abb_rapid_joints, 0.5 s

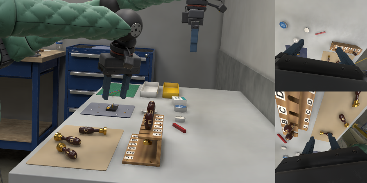R joints 123 55 -113 109 -57 85 -78, 691 -269 144, -15 21 -97, -80 -59 -1, 46. L joints 117 11 -101 62 116 -97 50, 908 -45 282, 0 0 -100, 0 -100 0, 110. Torso joints 484. Camera 893 -1418 362, -11 98 -17, 99 13 6
T_ROB_R: MoveAbsJ [123.3,55.2,-113.4,108.9,-57.1,84.6,-77.8], vmax, fine, tool0;
T_ROB_R: g_MoveTo 45.6;
T_ROB_L: MoveAbsJ [117.0,11.5,-101.3,62.4,115.6,-97.1,50.0], vmax, fine, tool0;
T_ROB_L: g_MoveTo 110.0;
Set_torso [484.5];

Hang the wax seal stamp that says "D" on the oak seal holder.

T_ROB_R: MoveAbsJ [119.5,61.8,-112.8,112.6,-52.5,91.5,-98.3], vmax, fine, tool0;
T_ROB_L: MoveAbsJ [116.9,11.5,-101.3,62.4,115.6,-97.1,49.9], vmax, fine, tool0;
